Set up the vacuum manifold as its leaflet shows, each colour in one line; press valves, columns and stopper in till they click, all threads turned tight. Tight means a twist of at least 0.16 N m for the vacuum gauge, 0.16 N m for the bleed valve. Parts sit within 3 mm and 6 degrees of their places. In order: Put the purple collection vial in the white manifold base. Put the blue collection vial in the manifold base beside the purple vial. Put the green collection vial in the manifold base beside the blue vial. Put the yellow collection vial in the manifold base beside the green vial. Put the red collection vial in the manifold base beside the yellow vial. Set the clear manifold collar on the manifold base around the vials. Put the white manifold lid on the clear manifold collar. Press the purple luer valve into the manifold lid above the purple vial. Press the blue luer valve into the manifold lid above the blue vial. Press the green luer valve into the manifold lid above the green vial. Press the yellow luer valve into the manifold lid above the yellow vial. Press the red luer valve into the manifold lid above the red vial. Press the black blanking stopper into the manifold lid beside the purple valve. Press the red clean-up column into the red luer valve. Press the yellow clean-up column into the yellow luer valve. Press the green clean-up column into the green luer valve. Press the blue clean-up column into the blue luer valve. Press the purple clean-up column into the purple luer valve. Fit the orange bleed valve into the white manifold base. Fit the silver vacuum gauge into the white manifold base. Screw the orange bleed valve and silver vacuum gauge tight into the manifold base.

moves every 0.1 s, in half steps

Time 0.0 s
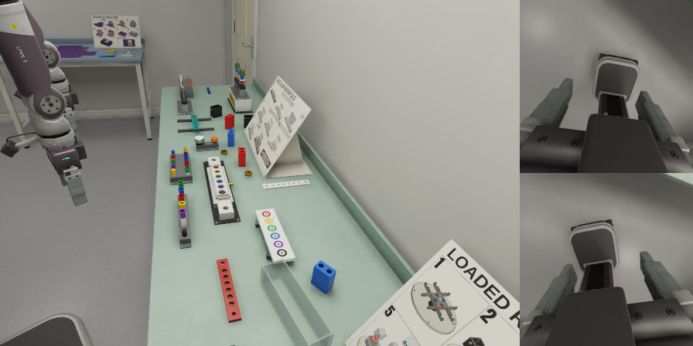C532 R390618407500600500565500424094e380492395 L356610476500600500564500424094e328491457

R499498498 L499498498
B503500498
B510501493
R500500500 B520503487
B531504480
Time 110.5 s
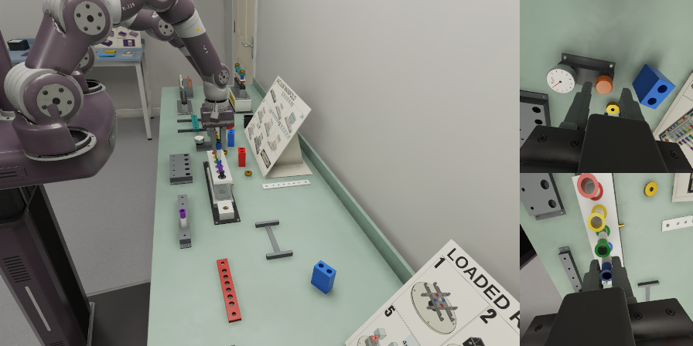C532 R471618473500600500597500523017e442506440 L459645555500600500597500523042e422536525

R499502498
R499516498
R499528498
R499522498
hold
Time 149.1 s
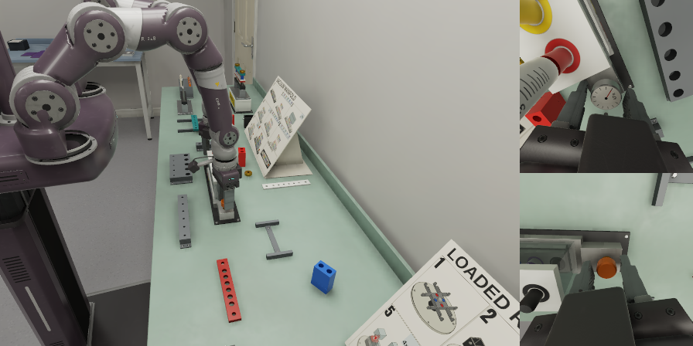C532 R479648440500600500552500415039e460524428 L463648514500600500405500531053e431528504

R497498499500398500500 L499498498500392500500
R497498499500398500500 L497498499500392500500
R497498499500398500500 L497498499500392500500
R499498498500398500500 L500498500500392500500
R499498498500398500500 L500498500500392500500
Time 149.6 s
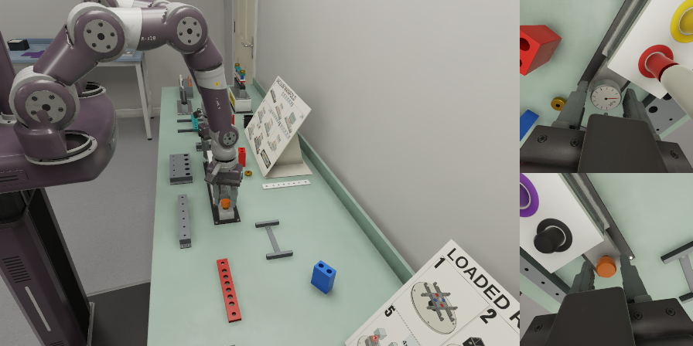C532 R479648440500600500600500494039e460524428 L463648514500600500424500435053e432528504

R497500499499398498500 L499498498500392500500
R497500499499398498500 L497498499500392500500
R497498499500398500500 L497498499500390500500
R499498498500398500500 L498498501500390500500
R499498498500398500500 L499498498501392502500
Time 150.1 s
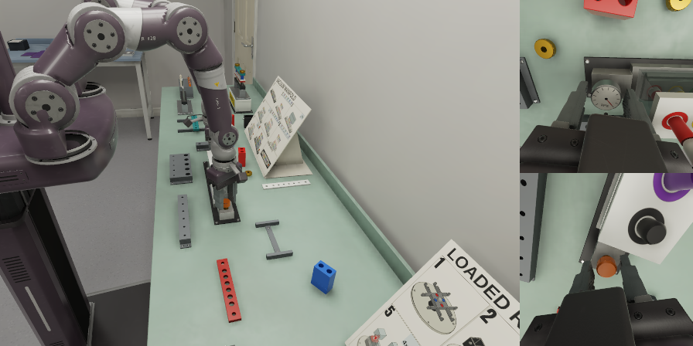C532 R479648440500600500562500579039e460524428 L463648514500600500517500401053e432528504

R498498501500400500500 L499498498500392500500
R498498501499406498500 L497498499500398500500
R497498499499440498500 L497498499500438500500
L497500499500478500500
hold
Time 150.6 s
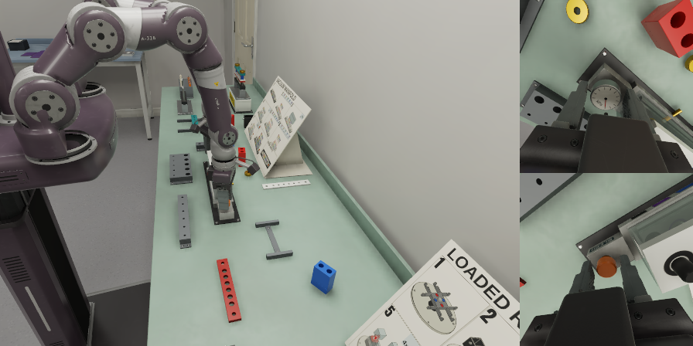C532 R479648440500600500511500599039e460524428 L463648514500600500569500427053e432528503

R499498498500502500460 L500498500500500500460
L500498500500500500460
R500498500500500500500 L497498499500502500460
L497498499500502500490
R499500498500508500500 L497498499500508500490
